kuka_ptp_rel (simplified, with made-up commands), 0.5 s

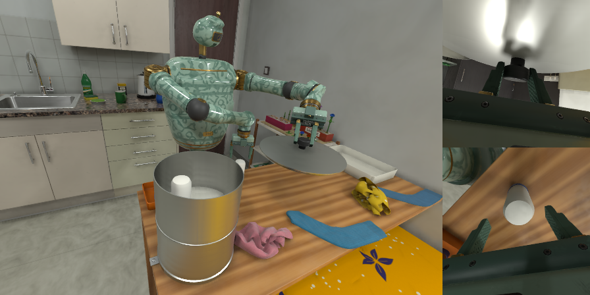R joints 76 -16 -107 85 -131 91 -77, 265 145 1050, -1 0 -100, 44 90 -1, 92. L joints 88 31 -79 69 110 -59 2, 660 112 1307, 50 -55 -67, 75 67 2, 39. Torso joints 538. Base. Camera 1084 -448 1554, -79 45 -42, 46 88 8

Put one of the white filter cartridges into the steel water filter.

R: PTP_REL {A1 -2.30, A2 -0.58, A3 -1.61, A4 -3.19, A5 -0.53, A6 -2.16, A7 -0.79}
L: PTP_REL {A1 0.01, A2 -0.05, A3 -0.01, A4 -0.04, A5 -0.01, A6 -0.01, A7 0.02}
L: GRIP(29.4)
